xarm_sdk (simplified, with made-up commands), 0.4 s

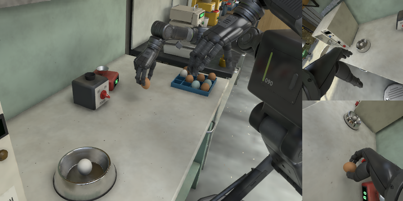R 413 -370 131, 0 -11 -99, 81 58 -6, 34, tips 15 21 125, 24 70 125, 6 71 126, -10 42 57, -22 41 52. L 379 23 362, 0 0 -100, -100 0 0, 96, tips 15 12 123, 21 -106 124, 4 -106 125, -13 -107 122, -28 -104 102. Camera 760 549 613, -33 -79 -51, -94 34 8
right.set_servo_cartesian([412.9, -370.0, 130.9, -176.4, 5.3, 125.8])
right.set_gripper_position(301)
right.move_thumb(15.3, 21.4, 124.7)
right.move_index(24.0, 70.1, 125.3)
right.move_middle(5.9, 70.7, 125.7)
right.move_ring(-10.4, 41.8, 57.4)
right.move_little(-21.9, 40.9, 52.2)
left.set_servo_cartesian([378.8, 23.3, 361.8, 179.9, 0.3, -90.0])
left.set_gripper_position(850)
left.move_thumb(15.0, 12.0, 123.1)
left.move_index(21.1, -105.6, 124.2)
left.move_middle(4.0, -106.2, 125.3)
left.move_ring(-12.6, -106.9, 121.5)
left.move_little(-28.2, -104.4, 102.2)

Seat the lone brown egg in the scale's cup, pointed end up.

right.set_servo_cartesian([467.3, -461.6, 144.9, -176.5, 22.3, 122.2])
right.set_gripper_position(168)
right.move_thumb(15.3, 28.8, 123.6)
right.move_index(23.5, 67.4, 124.5)
right.move_middle(5.9, 65.5, 124.3)
right.move_ring(-10.7, 42.1, 57.1)
right.move_little(-21.4, 41.0, 52.7)
left.set_servo_cartesian([378.7, 23.1, 361.9, 179.9, 0.3, -90.0])
